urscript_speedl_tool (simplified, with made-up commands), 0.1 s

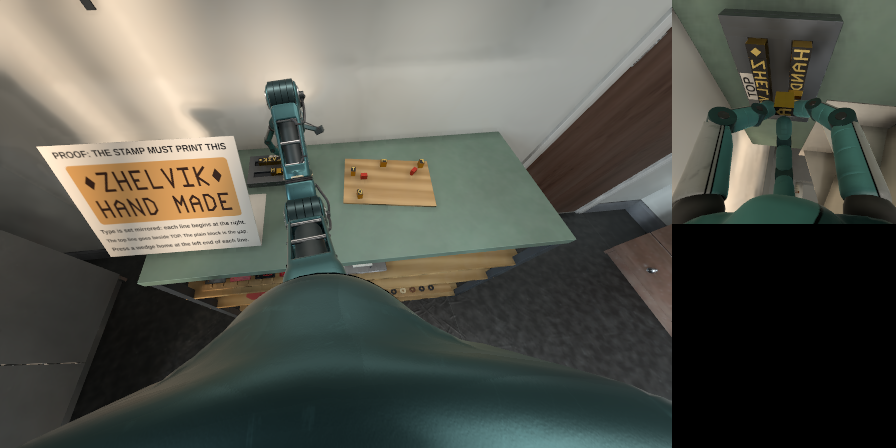R -176 502 556, -38 93 4, -35 -10 -93, 13, tips 0 -19 152, 17 10 152, -5 3 147. Base. Camera 599, 0 86 51, 100 0 0

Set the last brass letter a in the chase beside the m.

speedl(in_tool([-0.111, 0.106, 0.084, 0.01, -0.06, 0.05]), a=5)
rq_move(255)
set_thumb([0.000, 0.000, 0.000])
set_index([0.000, 0.000, 0.000])
set_middle([0.000, 0.000, 0.000])
set_base([0.000, 0.000, 0.00])
